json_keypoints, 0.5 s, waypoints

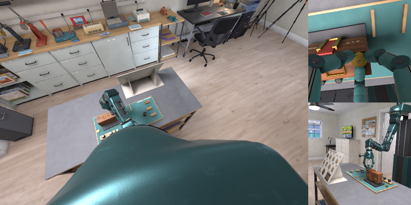R 522 146 138, -1 0 -100, -56 -83 1, 20, tips 0 -19 151, 15 9 152, -16 10 152. Base. Camera 91 -24 858, 46 -18 -87, -35 -94 0
{"arm": {"points": [522.7, 147.0, 257.9, 533.1, 163.1, 137.7, 510.6, 129.9, 138.0], "thumb": [0.0, -18.8, 151.3], "index": [15.0, 8.7, 151.6], "middle": [-16.5, 9.5, 151.9]}, "base": [0.0, 0.0, 0.000]}

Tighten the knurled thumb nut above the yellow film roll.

{"arm": {"points": [522.5, 147.5, 258.1, 536.6, 165.1, 138.2, 508.5, 130.6, 138.1], "thumb": [0.0, -21.1, 151.0], "index": [16.9, 10.2, 151.8], "middle": [-17.8, 10.2, 152.0]}}
